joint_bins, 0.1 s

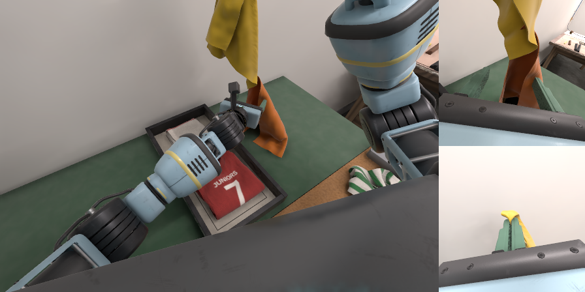R joints 79 31 -23 116 34 -75 28, 590 -199 1350, 95 30 -11, 31 -95 -1, 2. L joints 63 -15 -61 60 -10 -30 46, 597 -246 983, 75 -61 -25, -63 -78 0, 80. Torso joints 483. Base. Head -15 52. Camera 130 -20 1398, 59 -16 -79, -26 -97 0

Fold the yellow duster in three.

128 128 128 128 128 128 128 1 128 128 128 128 128 128 128 186 128 128 128 128 128 128
